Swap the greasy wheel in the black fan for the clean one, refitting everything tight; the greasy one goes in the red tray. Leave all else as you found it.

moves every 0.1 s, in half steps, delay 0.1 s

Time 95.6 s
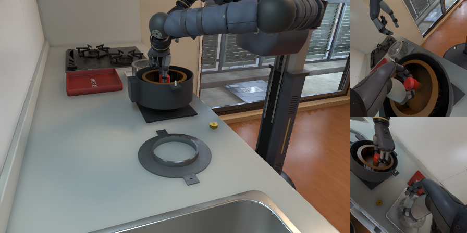C528 R496560540500600500414500448032t515523624i524570625m507571626r490540566l478539560e503498632 L489580478500600499520499402029t513475624i524431625m505432625r490460559l479460554e557518419

L501498501501420501500e535436489
L503496503501434501500r500499498l500499499
L503496503500446500500e509428514
L502498504499452501500
L503498503499452501500i498512497r500498499l500499499e494432530
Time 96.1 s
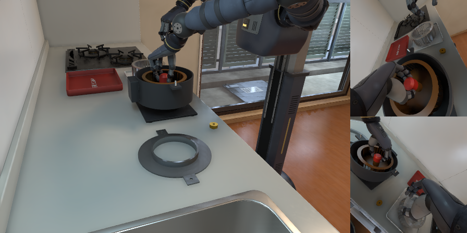C528 R496560540500600500414500448032t515523624i524570625m507571626r490540566l478539560e503498632 L490580478501600500574499433029t514475624i524430625m505432625r490458556l478459552e565503416

L503496503500452500500e496462519
L503498503500450500500e499498501
L502498504499450501500e498526490
L500498503499450501500e494542486
L500498503499438501500e486554489
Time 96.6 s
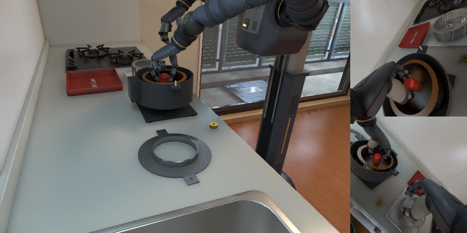C528 R496560540500600500414500448032t515523624i524570625m507571626r490540566l478539560e503498632 L490580478501600500596499472029t514475624i523430625m505432625r490457556l478458551e564497419

L500498503499414501500
L500496503499394501500
L499496501499388501500
L499496501497388500500
L499496501497386500500e423496581
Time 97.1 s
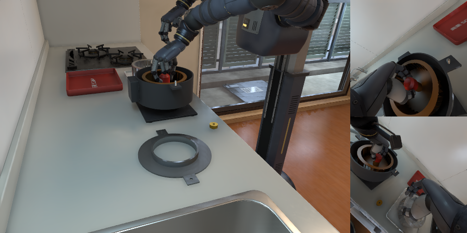C528 R496560540500600500414500448032t515523624i524570625m507571626r490540566l478539560e503498632 L490580479500600501584499554029t515475624i523430625m505432625r490457556l478458551e553505424

L499496501497386500500e432496581
L497496500497388500500
L497496500499388499500e451504572
L499496499499386499500e461502565
L499496499497396500500e470500555
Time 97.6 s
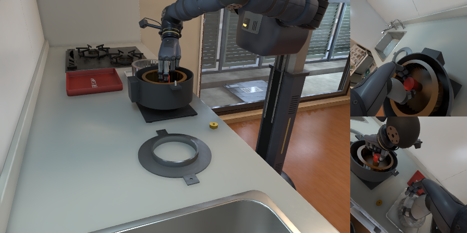C528 R496560540500600500414500448032t515523624i524570625m507571626r490540566l478539560e503497632 L490580479500600501497499600029t514475624i523430625m505432625r490457556l478458551e537506443

L499496499499418499500e480496542
L499496499499446499500
L500496497499474499500t504478494i499511497
hold
hold
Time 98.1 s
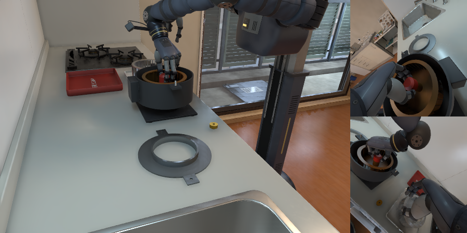C528 R496560540500600500414500448032t515523624i524570625m507571626r490540566l478539560e503498632 L490580479500600500447500585029t514475624i524431625m505432625r490457556l478458551e532507452

L500496497500504500500t502488497i499506499m501506498
L500496497500510500500t500499500i500501500m500501500
L500496497500526500500t500501500i500499500m500499500
L499498499500544500500t500502500i500497500m500497500
L499498499499572501500t500502500i500496500m500496500e516472483
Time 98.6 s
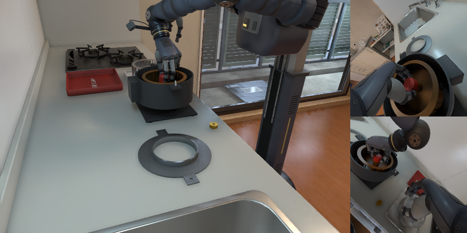C528 R496560540500600500414500448032t515523624i524570625m507571626r490540566l478539560e503498632 L490580479500600501458499591033t514478624i524429625m505430626r490457556l478458551e533506451

L500500500500598500500t500504500i500495500m500495500r500501502l500501501
L503498500499610499500i500498500r500502504l500501503
L503498500500612500500m501498500r500504505l500501504e544470445
L501500499500610500500t501500500r500502506l501502506
L500500500500610500500r500500504e559484432
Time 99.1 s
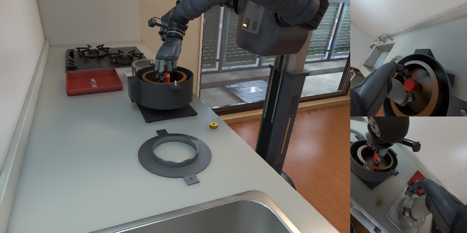C528 R496560540500600500414500448032t515523624i524570625m507571626r490540566l478539560e503498632 L490580479500600500546500589042t514482624i524425625m506425626r490460560l478459554e540499442

L501500501500610500500r500499503l500500502
L501500501500610500500r500500502l500500502e573500426
L501500499501608501500r500500502
L500500497503604500500r500500502e565502449
L499500499501586499500e543490472
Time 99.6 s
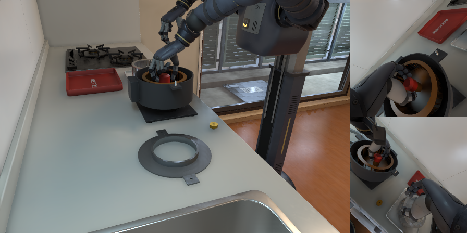C528 R496560540500600500414500448032t515523624i524570625m507571626r490540566l478539560e503498632 L490580479501600500600499499042t515482624i524425625m506425626r490460565l478460559e560497421

L497498500501564501500e522478494
L497498500501554501500
L499500499500552500500
L497500497500550500500e508522486
L499500499500550500500
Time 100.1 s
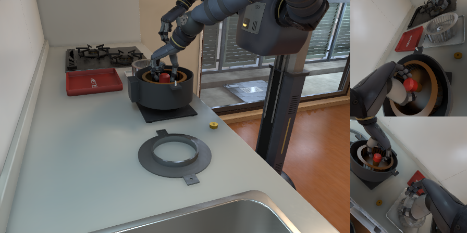C528 R496560540500600500414500448032t515523624i524570625m507571626r490540566l478539560e503498632 L490580479500600500588500452042t515482624i524425625m506425626r490460566l478460559e564493421

L500500497500552500500
L501500499500554500500
L500500500500558500500
L501500501500570500500
L500500500500582500500e468554511
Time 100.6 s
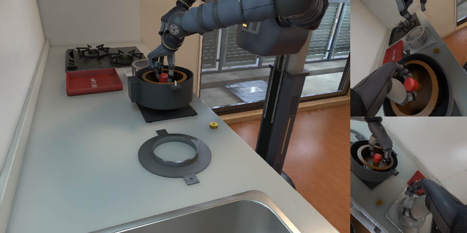C528 R496560540500600500414500448032t515523624i524570625m507571626r490540566l478539560e503498632 L490580479500600499548499412042t515482624i524425625m506425626r490460566l478460559e563512415

L500500500500594500500
L499500501501604501500e432532546
L500502503500610500500
L500500503500612500500
L500500500500612500500e427512577
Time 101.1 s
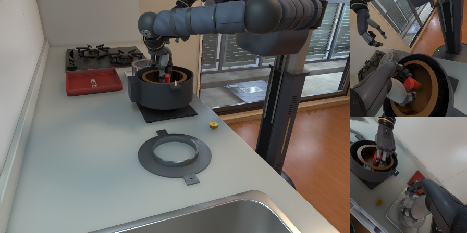C528 R496560540500600500414500448032t515523624i524570625m507571626r490540566l478539560e503498632 L490580479500600500467500406042t515482624i524425625m506425626r490460566l478460559e551519424

L501500499497612500500
L501500499497612500500e439492582
L500500500497612500500
L499500499497596500500
L499500499496574502500e481488537
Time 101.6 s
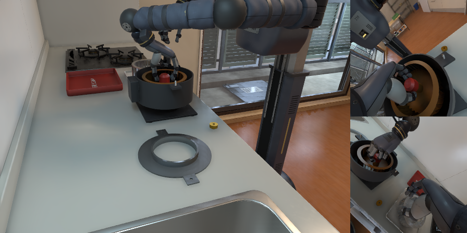C528 R496560540500600500414500448032t515523624i524570625m507571626r490540566l478539560e503497632 L490580479500600502403501478042t515482624i524425625m506425626r490460566l478460559e535521443

L500500497496546502500
hold
L501500499500504500500
hold
Lt500498500i500502500m500503500
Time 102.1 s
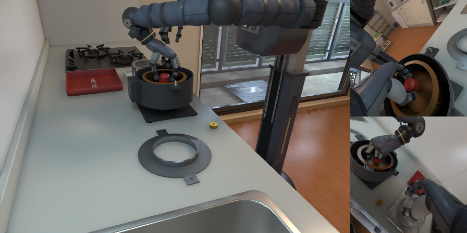C528 R496560540500600500414500448032t515523624i524570625m507571626r490540566l478539560e503497632 L490580479500600500400500505042t515482624i524425625m506425626r490460566l478460559e532519448

Lt500495500i500505500m500506500
L500500500500498500500i500505500
L500500500500496500500t500496500i500505500m500505500
L500500500500494500500t500494499i499502500m500503499
L500500500500484500500t501485497i499506499m500507497r500500497l501500498
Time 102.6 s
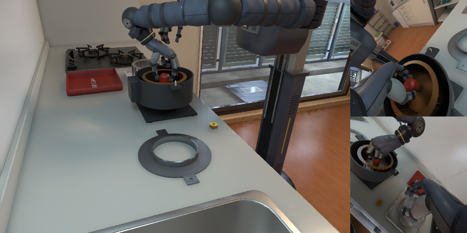C528 R496560540500600500414500448032t515523624i524570625m507571626r490540566l478539560e503497632 L490580479500600500400500503033t515479625i524430626m506430626r490460566l478460559e532519448

L500500500500470500500t502476493i498510497m500511495
L500498500500442500500r500500497l501500497e512502476
L501498499499412501500t503475493i499512497m499513496r500500497
L501498499500394500500l500500498e539506435
L503498500500388500500r500500497l500500498
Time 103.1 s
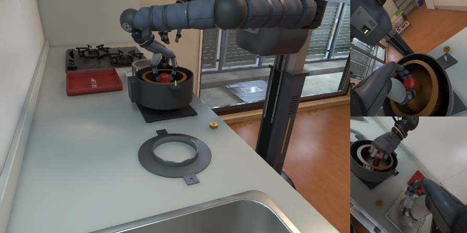C528 R496560540500600500414500448032t515523624i524570625m507571626r490540566l478539560e503498632 L489580479500600499411499454030t515476624i524431625m506431625r491460562l479460556e535520443

L503498500500388500500t503476493i498512497l500499498e566494419
L501498499501388501500t503477494m500511496r500500497l500499498
L501498499501386501500e581488423
L503498500501386501500t503478494i498511497r499499498l500499498e579478434
L503498500501396501500t503479494i498510497m500510496
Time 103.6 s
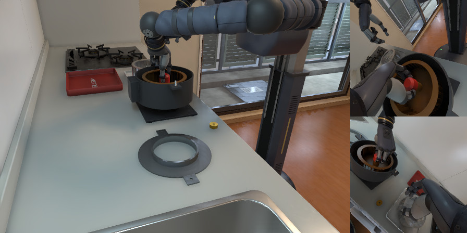C528 R496560540500600500414500448032t515523624i524570625m507571626r490540566l478539560e503498632 L489580479500600499495499400030t515476624i524431625m506432625r491460558l479459553e552519423

L501498501501406501500t503480494r500499499l500499498e556456467
L501498501501416501500t503480495r500499499
L501498501501430501500t503478494i499511497m500511496e523436499
L501498501501444501500t503477494i499512497m500512496r500499499e510428512
L501498501499450501500t503477493r500499499
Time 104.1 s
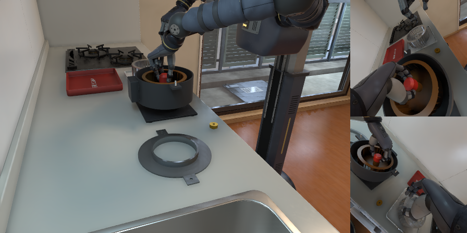C528 R496560540500600500414500448032t515523624i524570625m507571626r490540566l478539560e503498632 L490580479501600500566499425030t515476624i524431625m506432625r490458556l478458551e564507415

L501498501499452501500i498512497
L501498501500450500500e496452521
L501498501503450500500e499492504
L501498501501450501500e501520490
L501498501500448500500t504478494e497540486
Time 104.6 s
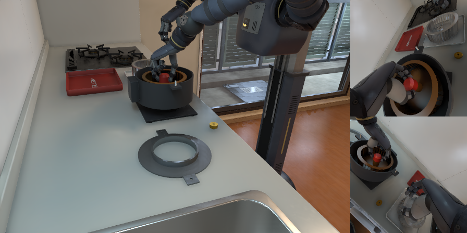C528 R496560540500600500414500448032t515523624i524570625m507571626r490540566l478539560e503497632 L490580479501600500592499460029t514476624i524431625m506431626r490457556l478458551e564494420

L500498503500442500500e488556486
L500498500500420500500t504479494i498511497m500512495e470552502
L500496500499398501500t504480495m500511496
L499496501499388501500
L499496501499386501500e423502567
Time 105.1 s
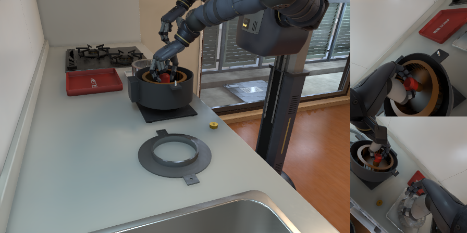C528 R496560540500600500414500448032t515523624i524570625m507571626r490540566l478539560e503498632 L490580479501600500596499529030t516476624i524431625m506432626r490457556l478458551e558504421

L500494500499386501500t502480495
L500494500497386500500e432496578
L500494500499384499500t503479494
L500494500499384499500e448506572
L500494500499386499500e458502568
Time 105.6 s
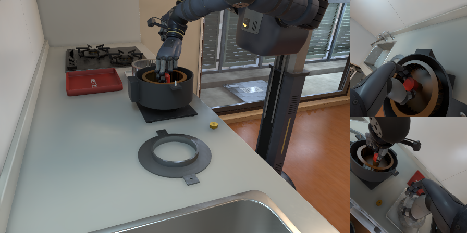C528 R496560540500600500414500448032t515523624i524570625m507571626r490540566l478539560e503497632 L490580479500600501514499599030t515476624i524431625m506432626r490457556l478458551e538505442

L500492500499392499500e468502558
L500492500499410499500e479494546
L500492500499436499500e487494532
L503494500499466499500
Lt502477494i499511497
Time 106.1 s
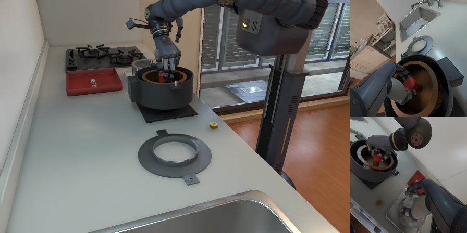C528 R496560540500600500414500448032t515523624i524570625m507571626r490540566l478539560e503498632 L489579479499600500449500586029t516476624i524431625m506432625r490457556l478458551e533504452

Li499512497
Lm500510496
Rt500494500i500506500m500505499 L500496500i498511497
Rt500493500i500507500m500506499 L500484500501504499500
Rm500505500 L500468500501510499500
